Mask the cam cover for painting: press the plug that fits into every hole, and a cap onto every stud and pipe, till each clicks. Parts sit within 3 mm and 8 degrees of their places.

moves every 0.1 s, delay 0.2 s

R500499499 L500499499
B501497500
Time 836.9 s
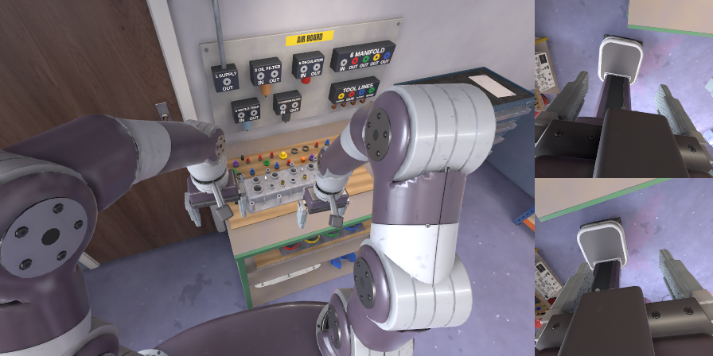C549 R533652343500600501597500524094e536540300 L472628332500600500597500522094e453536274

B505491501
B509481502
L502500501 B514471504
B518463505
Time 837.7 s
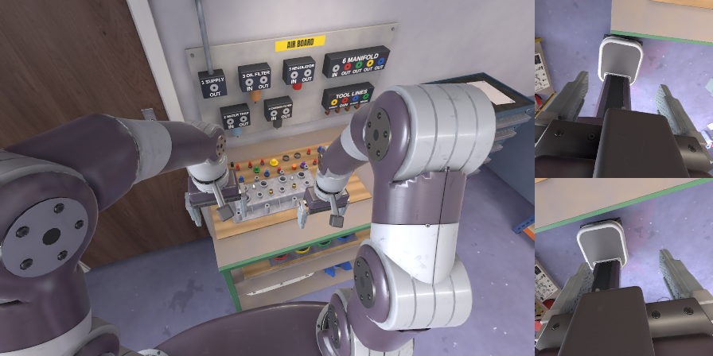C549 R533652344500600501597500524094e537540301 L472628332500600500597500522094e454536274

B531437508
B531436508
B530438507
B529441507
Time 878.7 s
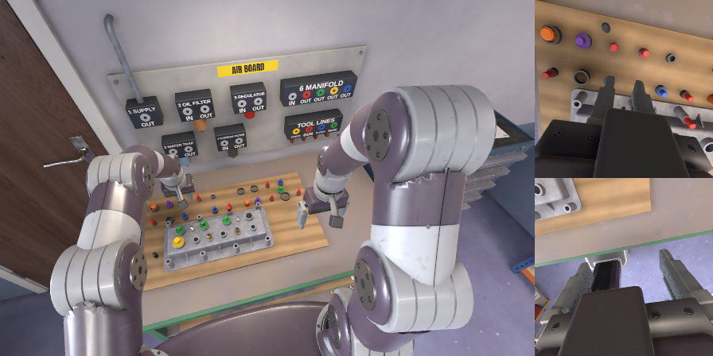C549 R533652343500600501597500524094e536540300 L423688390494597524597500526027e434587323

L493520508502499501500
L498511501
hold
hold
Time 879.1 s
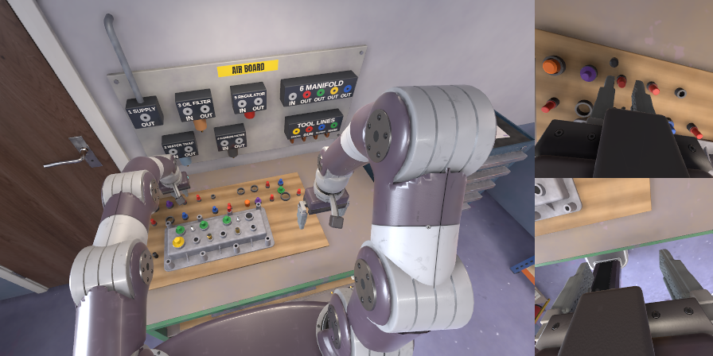C549 R533652343500600501597500524094e537540299 L416698398493597525596500529027e431602327

hold
L500506499
L500513498
L500515498
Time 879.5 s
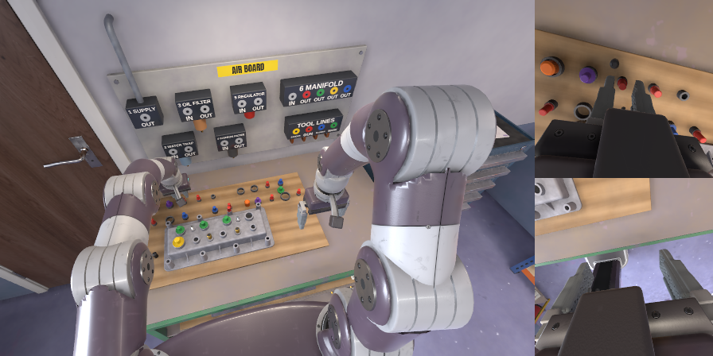C549 R533652343500600501597500524094e536540300 L416699398492596526596500529027e431603327

L500511499
L500506499
L500502498
hold
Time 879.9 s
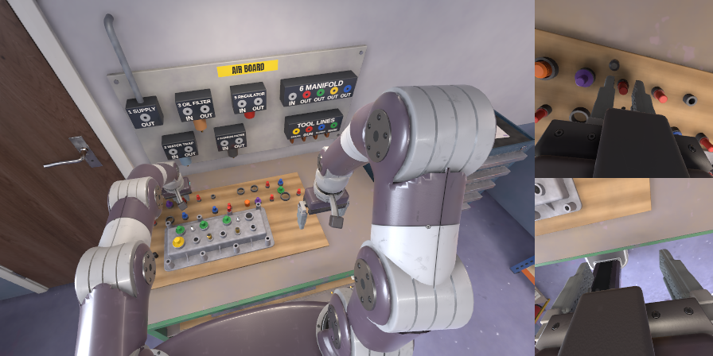C549 R533652343500600501597500524094e536540300 L416704398492596526596500529027e431608327

L500499499501500500473
hold
hold
hold
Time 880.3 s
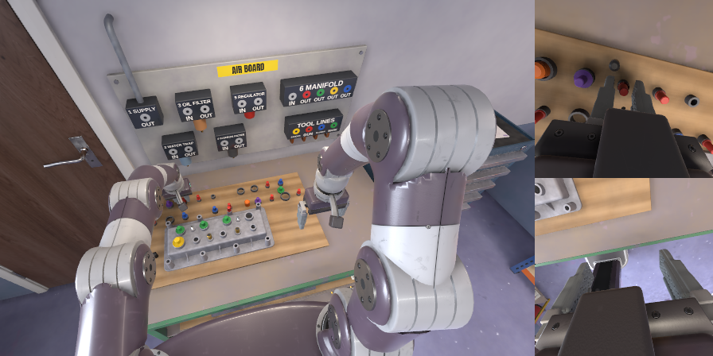C549 R533652343500600501597500524094e536540300 L416705398492596526596500529018e431608327

L501497499
L500488499
L500478496500501500500
L498468486
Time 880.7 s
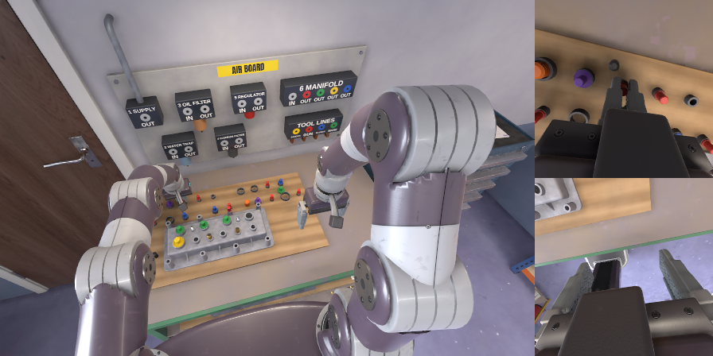C549 R533652343500600501597500524094e536540300 L416704398492596527596500529011e431608327

L495464473499501500500
L492471460499501500500
L491482451
L490492449
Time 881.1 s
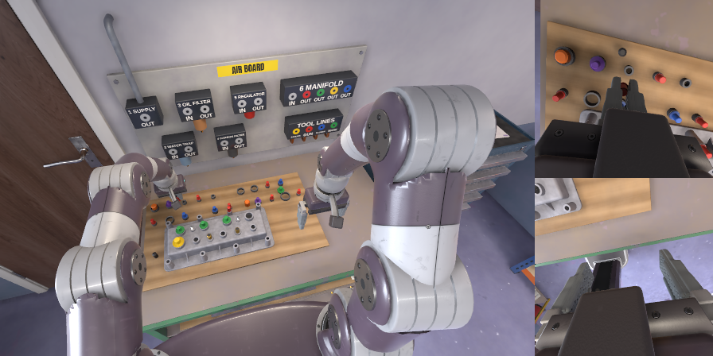C549 R533652343500600501597500524094e536540300 L415692391492596527596500528011e430593324

L491498453499499500500
L493503465
L497505479
L499504490
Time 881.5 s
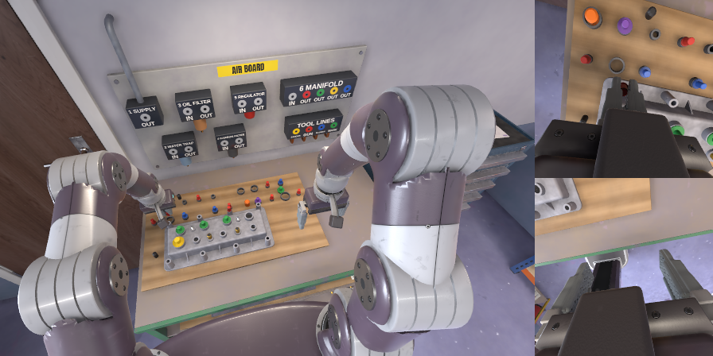C549 R533652343500600501597500524094e536540300 L411689374492596527596500528011e427579316

hold
hold
L500499499
hold
L500502500
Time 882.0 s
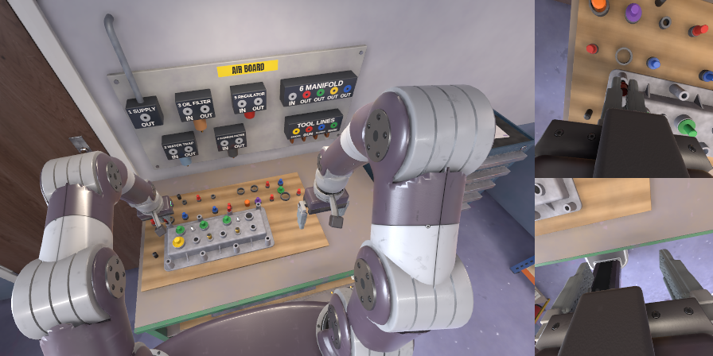C549 R533652343500600501597500524094e536540300 L410691368492596526596500529011e426577315

L500505500
L500508500
L500508500
L500509499
L500511498
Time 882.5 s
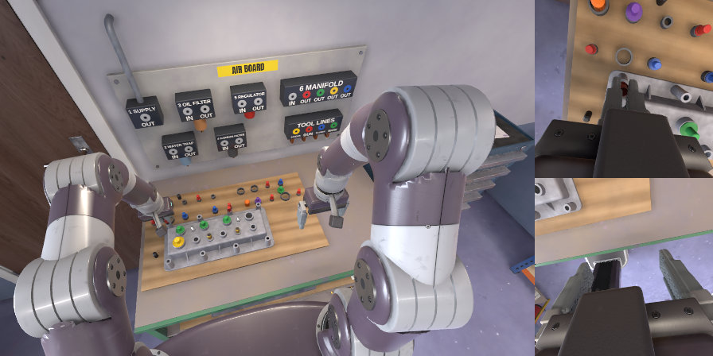C549 R533652343500600501597500524094e536540300 L410693369492596526596500529011e426579316

L500516499
L500517499
L500517499
hold
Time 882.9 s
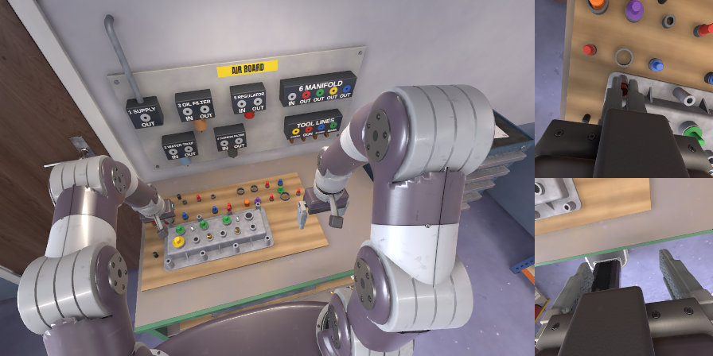C549 R533652344500600501597500524094e536540301 L410695370492596527596500529011e425582318

hold
L500505498
L500500498
L500498499
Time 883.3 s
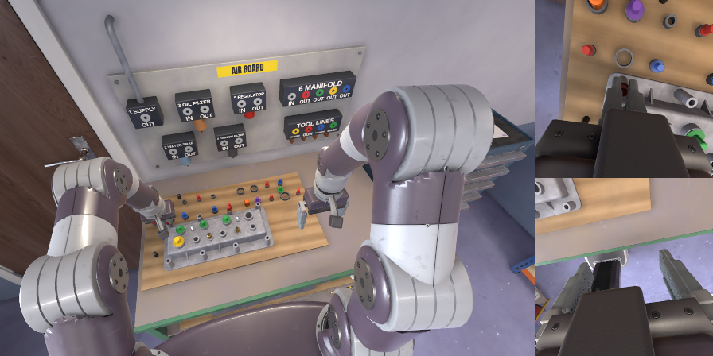C549 R533652344500600501597500524094e536540301 L410696370491596528596500529011e425583318

hold
hold
hold
hold
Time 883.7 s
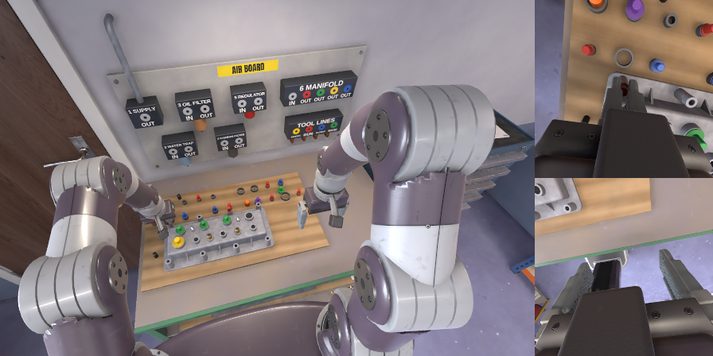C549 R533652343500600501597500524094e536540300 L410696369492596526596500529011e425582317

L500498499500500500515
hold
hold
hold
L500498499
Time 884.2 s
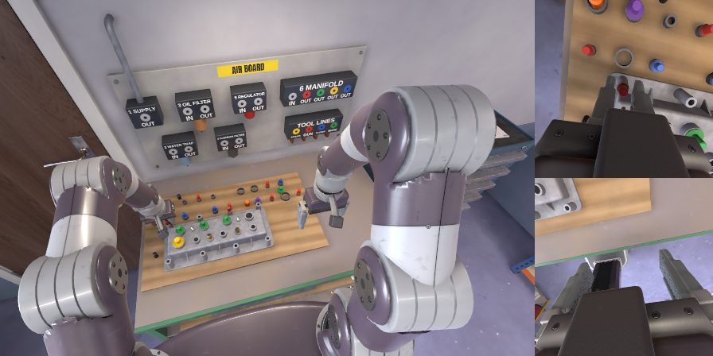C549 R533652343500600501597500524094e536540300 L410696369492596526596500529026e425582317

L500489499
L496480500
L479480506498499499500
L462488511496498499500
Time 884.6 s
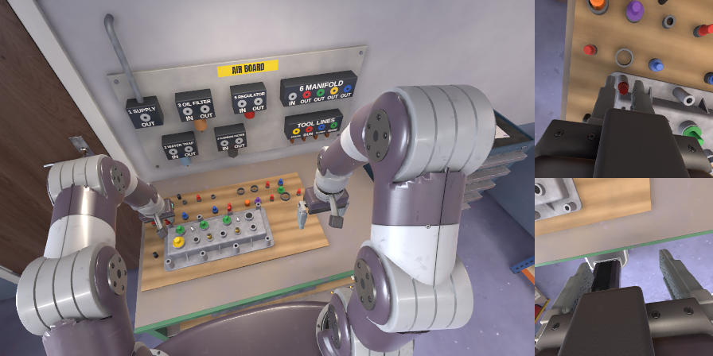C549 R533652343500600501597500524094e536540300 L410693369492596527596500529026e426581316

L458506513496498499500
L466521510497500499500
L480525505498501499500
L493520501499501500500
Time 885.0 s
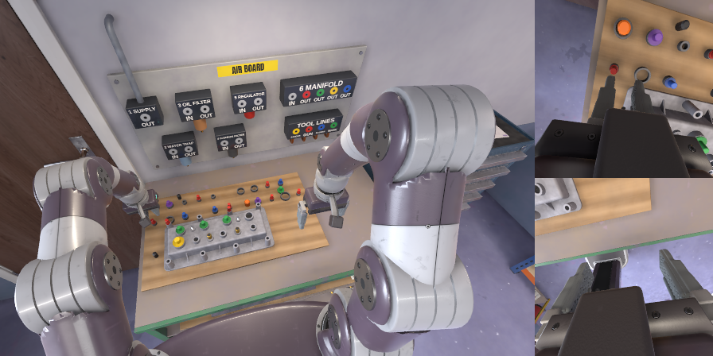C549 R533652343500600501597500524094e536540300 L396692374493597522595500531026e419583316

L500511499
hold
hold
hold
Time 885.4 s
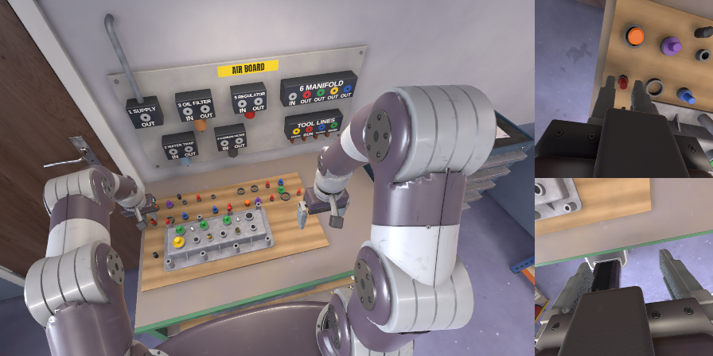C549 R533652343500600501597500524094e536540300 L393699374494598520596500529026e415592318

hold
hold
L501506498
L501512498
L501515498
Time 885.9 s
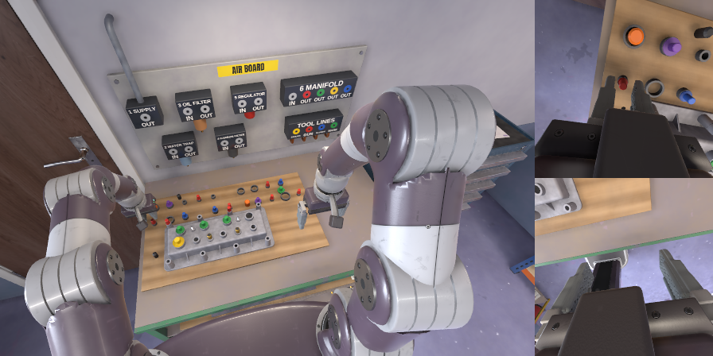C549 R533652343500600501597500524094e537540300 L393699374494598520596500529026e415592318

L500512499
L500507499
hold
hold
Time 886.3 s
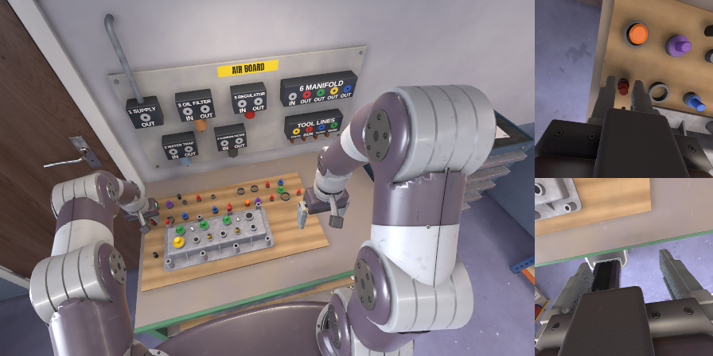C549 R533652343500600501597500524094e537540300 L393705374494598520596500529026e415596319

L501499499500500500475
hold
hold
hold
L500497499
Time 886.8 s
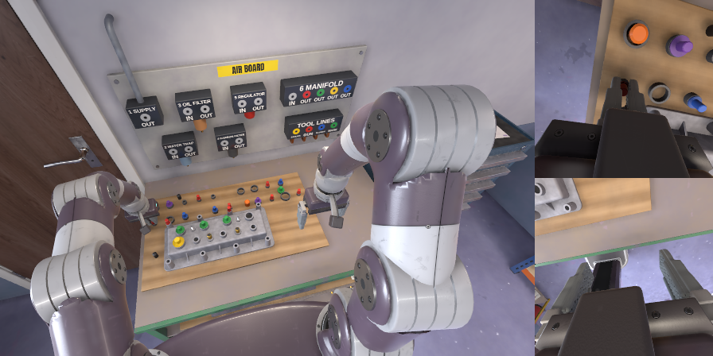C549 R533652343500600501597500524094e536540300 L393705374494598520596500529011e415597319

L501487498
L503476495
L511468482500499500500
L520468468
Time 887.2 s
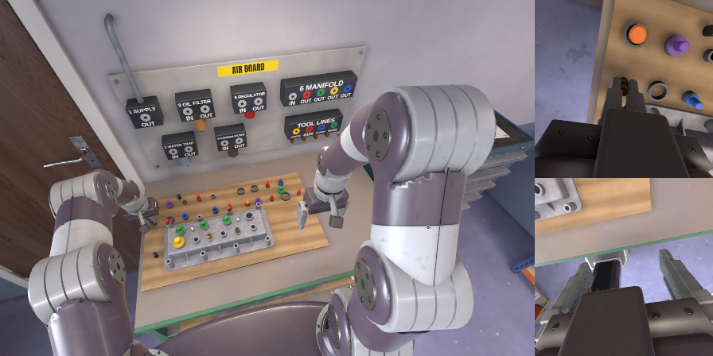C549 R533652343500600501597500524094e537540300 L393704374494598520596500529011e415595319

Re500500500 L528475458e513455485
L531484452
L532491450
L531495451
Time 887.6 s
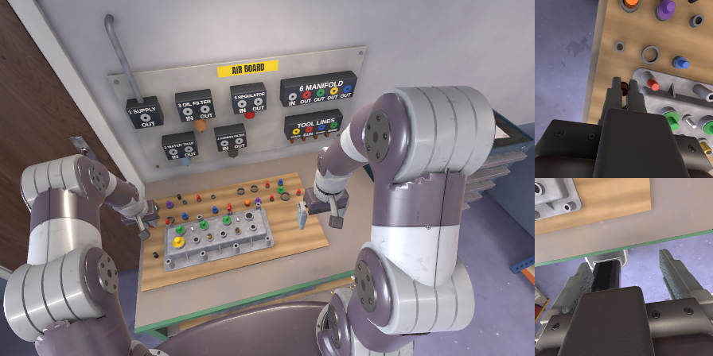C549 R533652343500600500597500524094e536540300 L400692363493598521595500530011e419578313

L531497453
Re500500501 L529499455e517492476
L521503466
L513506479
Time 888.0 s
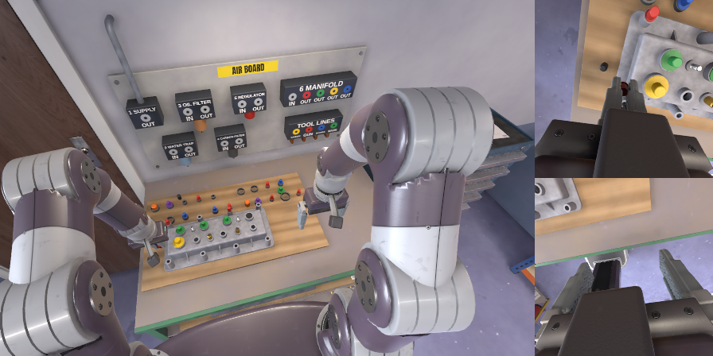C549 R533653343500600500597500524094e536540300 L413689343493598521595500530011e425568306

L506505490
hold
hold
hold
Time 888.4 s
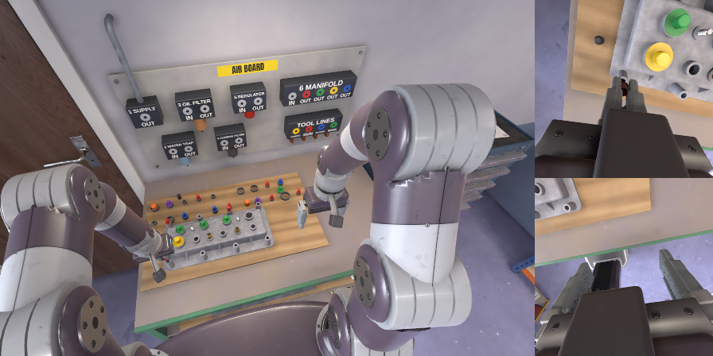C549 R533652344500600501597500524094e536540301 L419690334494598520595500530011e429568300

L500502499
L499505500
L499507500
L500508499
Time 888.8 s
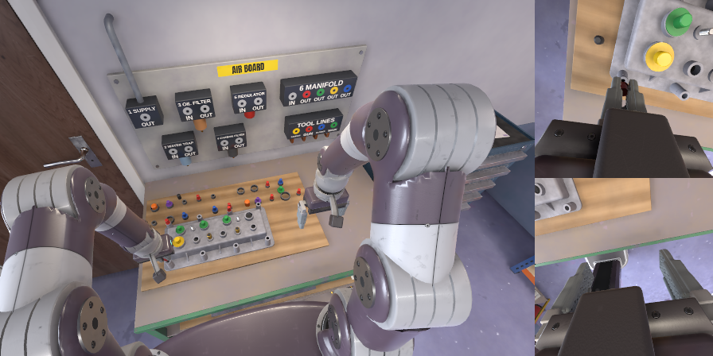C549 R533652343500600501597500524094e536540300 L419691334494598520595500530011e430569299

L501510499
L500511499
L500514499
L500516499
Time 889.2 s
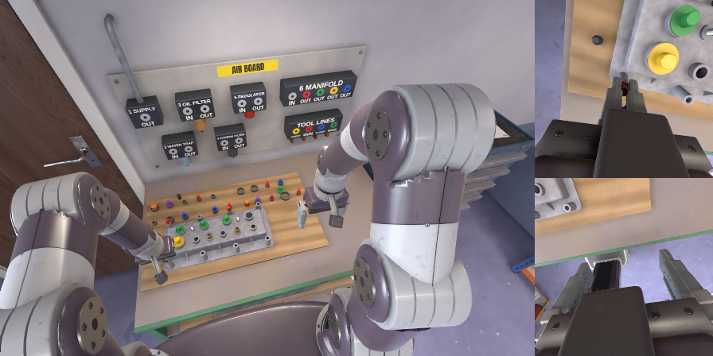C549 R533652344500600501597500524094e536540301 L419695334494598520595500530011e429572300

L500514499
L500512499
hold
hold
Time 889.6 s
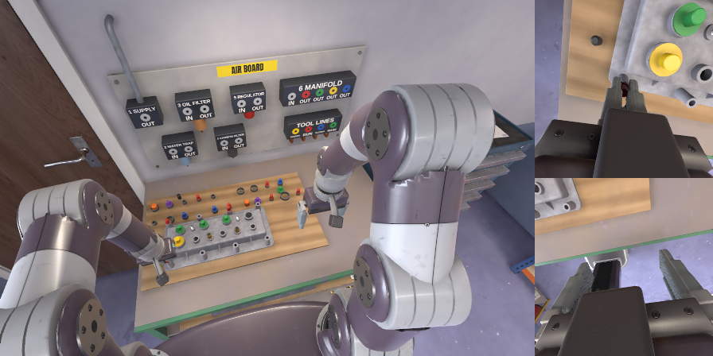C549 R533652344500600501597500524094e536540301 L418697335493597521595500530011e429576300

L499505499
L499499499
L500498499
hold
hold
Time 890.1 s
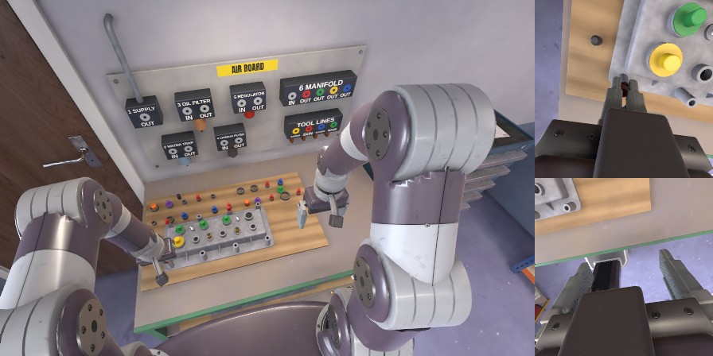C549 R533652343500600501597500524094e536540300 L419696334494598520595500530011e430575298

hold
hold
L500498499500500500515
hold
